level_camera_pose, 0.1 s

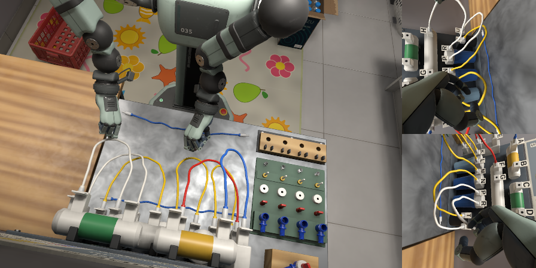R -194 762 328, -39 87 -30, 46 -10 -88, 10, tips 14 23 90, 14 56 91, 5 36 62, -8 34 55. L 76 787 300, 34 85 -40, 73 2 68, 10, tips 15 -23 91, 15 -55 92, 5 -36 62, -8 -34 55. Base. Camera 956, 9 91 40, 100 -10 0
R451691332461587470546490412010t500500500i500500500m500500500r500500500 L519697325534585460573502568010t500500500i500500500m500500500r500500500 B500500500

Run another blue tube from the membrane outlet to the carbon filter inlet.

R452699335454586479531493405010t500499500 L530701325542584467560501580010r500500499
